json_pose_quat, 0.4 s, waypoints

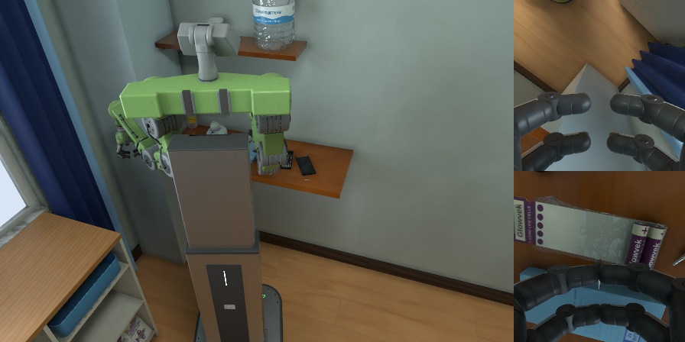R 548 -127 965, 18 -1 -98, -96 20 -18, 0, tips 18 -7 130, 18 7 130, -18 6 129, -18 -5 129. L 368 485 1069, 1 0 -100, -34 94 0, 14, tips 18 15 131, 18 -14 130, -18 -14 130, -18 15 130. Base. Camera -1094 -211 2093, 79 5 -61, 3 -100 -4
{"right": {"position": [0.548, -0.127, 0.965], "rotation": [0.068, -0.630, 0.771, -0.064], "gripper": 0.000, "thumb": [0.018, -0.007, 0.130], "index": [0.018, 0.007, 0.130], "middle": [-0.018, 0.006, 0.129], "ring": [-0.018, -0.005, 0.129]}, "left": {"position": [0.368, 0.485, 1.069], "rotation": [0.004, -0.172, 0.985, -0.002], "gripper": 0.014, "thumb": [0.018, 0.015, 0.131], "index": [0.018, -0.014, 0.130], "middle": [-0.018, -0.014, 0.130], "ring": [-0.018, 0.015, 0.130]}, "base": [0.000, 0.000, 0.000]}

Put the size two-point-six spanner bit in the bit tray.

{"right": {"position": [0.564, -0.212, 0.965], "rotation": [0.119, -0.308, 0.942, -0.055], "thumb": [0.018, -0.002, 0.127], "index": [0.018, -0.001, 0.126], "middle": [-0.018, 0.000, 0.126], "ring": [-0.018, 0.001, 0.126]}, "left": {"rotation": [0.003, -0.172, 0.985, -0.001], "thumb": [0.018, 0.016, 0.130], "index": [0.018, -0.015, 0.130], "middle": [-0.018, -0.015, 0.130]}}
